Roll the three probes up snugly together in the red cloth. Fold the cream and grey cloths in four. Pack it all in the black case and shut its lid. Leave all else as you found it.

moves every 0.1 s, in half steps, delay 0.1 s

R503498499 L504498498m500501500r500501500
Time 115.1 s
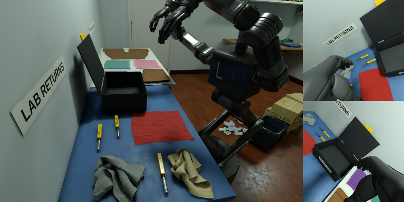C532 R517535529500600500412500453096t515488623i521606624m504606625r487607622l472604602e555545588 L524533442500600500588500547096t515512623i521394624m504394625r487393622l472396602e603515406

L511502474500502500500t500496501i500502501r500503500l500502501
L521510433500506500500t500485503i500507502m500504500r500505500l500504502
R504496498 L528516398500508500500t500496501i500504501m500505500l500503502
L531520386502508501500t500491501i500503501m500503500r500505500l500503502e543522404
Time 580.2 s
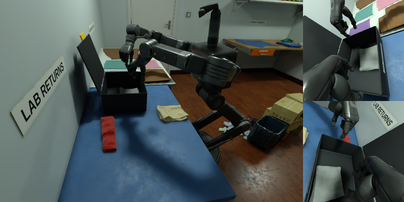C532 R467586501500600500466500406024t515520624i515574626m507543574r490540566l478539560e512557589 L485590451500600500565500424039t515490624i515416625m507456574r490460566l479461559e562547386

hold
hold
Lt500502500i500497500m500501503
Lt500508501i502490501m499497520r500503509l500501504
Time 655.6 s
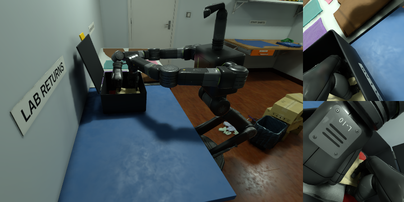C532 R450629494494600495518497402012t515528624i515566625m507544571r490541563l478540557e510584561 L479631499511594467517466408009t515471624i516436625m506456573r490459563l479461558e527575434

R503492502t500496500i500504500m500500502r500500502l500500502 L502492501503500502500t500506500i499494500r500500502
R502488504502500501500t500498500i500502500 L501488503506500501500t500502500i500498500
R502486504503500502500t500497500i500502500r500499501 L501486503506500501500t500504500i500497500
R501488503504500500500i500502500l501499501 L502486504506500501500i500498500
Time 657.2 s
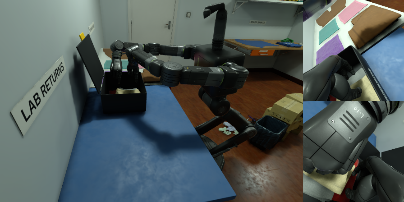C532 R450611494493600500518501402022t515521624i515572626m507544574r490540566l479539560e508573560 L479610499507599489517488402022t515479624i515428625m506456574r490460566l479461560e527567422

R504450489 L505452487514500504500i500499500
R505452491500502500500t501499500i500501500 L504452481512498503500t500501500i500499500
R508462498500510500500 L504464465508488502500
R512472507499522497500t500498500i500501500 L501476447503474502500t500501500i500499500
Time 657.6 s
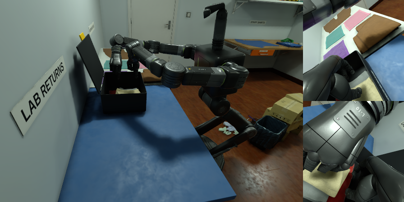C532 R451602492493600500517501402023t515521624i515573626m507544574r490540566l479539560e508569558 L479602497505600498518497402023t515479624i515427625m506456574r490460566l479461560e528566416

R515480514499528497500 L499484434501466503500e521482429
R515482514499530497500i500501500 L500484433501466503500t500502500i500499500
R515480514499530497500t500499500 L500484433499466502500i500499500
R515480514498530496500t500499500i500501500 L500486433499466502500i500499500
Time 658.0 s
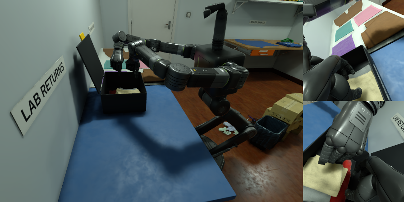C532 R453598493495600500504500400025t515519624i515574626m507544574r490540566l479539560e510568565 L479598488504600500534499406024t515480624i515426625m506456574r490460566l479461560e532562403

R512480514498530496500 L500486433498466503500i500499500
R512480514499530497500t500499500i500501500e512486530 L500486433498466503500t501501500i500499500
R515480514499530497500t500499500i500501500e514482531 L500486433499466502500
R515480514499530497500t500498500i500501500 L499484434501466503500t500502500i500499500
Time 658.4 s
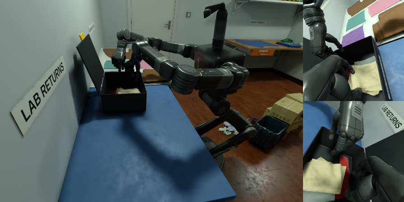C532 R455594497497600500481500402026t515518624i515575626m507544574r490540566l479539560e512567572 L479596473502600500557499418026t515482624i515424625m506456574r490460566l479461560e537560392

R514480515499530497500i500501500 L499484434499466502500e533480457
R512482514499528497500 L500484437498468503500e532476461
R511488509499518497500 L501490459499478502500e521484476
L501496482e509498489
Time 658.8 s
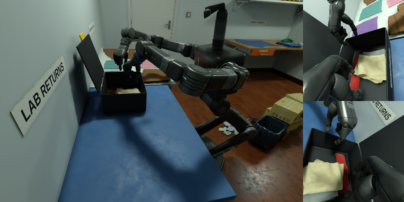C532 R458591500499600500461500408028t515517624i515576626m507544574r490540566l479539560e515564578 L478593460500600500574500433029t515483624i515424625m506456574r490460566l479461560e544556383

L501498498
hold
hold
R502500485500514500500 L502494480
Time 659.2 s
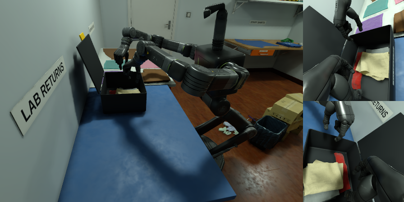C532 R458590500500600500458500409028t515517624i515576626m507544574r490540566l479539560e516563578 L478593458500600500577500436029t515483624i515424625m506456574r490460566l479461560e545555382

R502506469500526500500 L503492460
R501510459500534500500 L502492445
R501510459500534500500 L503492444
R500510461500536500500 L501492447
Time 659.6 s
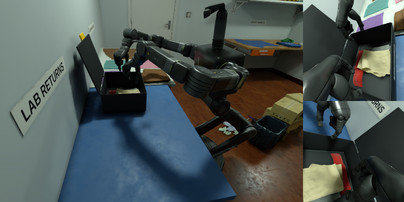C532 R458592496500600500446500416028t515517624i515576626m507544574r490540566l479539560e515563577 L478592452500600500577500436029t515483624i515424625m506456574r490460566l479461560e547556378

R500510461502534501500 L503492448
R500510461501534503500 L502492450
R502512462499534502500e490486471 L502492450
R503524464500532500500 L502492457
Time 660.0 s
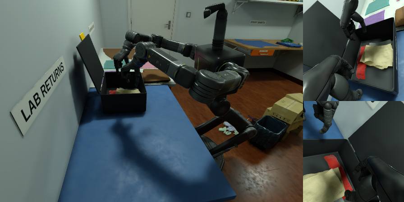C532 R457594488500600500428500430028t515517624i515577626m507544574r490540566l479539560e513561572 L478591442500600500577500436029t515483624i515424625m506456574r490460566l479461560e552558373

R501536470500528500500 L501494468
R502546473500524500500 L501494475
R502548478500524500500 L501496475e510498492
R503546476500524500500 L501494475e509494493
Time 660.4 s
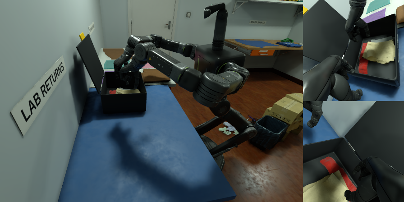C532 R457599482500600500417500444028t515517624i515577626m507544574r490540566l479539560e511561567 L478590435500600500577500436029t515483624i515424625m506456574r490460566l479461560e554559370

R503546476500524500500 L501494475
R502544473499522502500 L503494476
R501546475500522500500 L504496474
R501546475500524500500 L501496475
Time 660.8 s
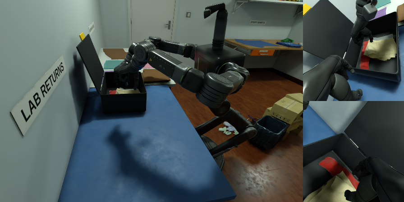C532 R457610477500600500408500460028t515517624i515577626m507544574r490540566l479539560e509564561 L478589430500600500577500436029t515483624i515424625m506456574r490460566l479461560e557558368

R500544477500522500500 L500496477
R502528485499514502500 L501496487
hold
R503498502500502500500
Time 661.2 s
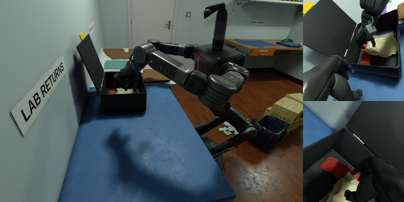C532 R457618472501600500404500472028t515517624i515577626m507544574r490540566l479539560e507568554 L477589425500600500577500436029t515483624i515424625m506456574r490460566l479461560e558559367

R502498504e501492498
L502498501
hold
hold
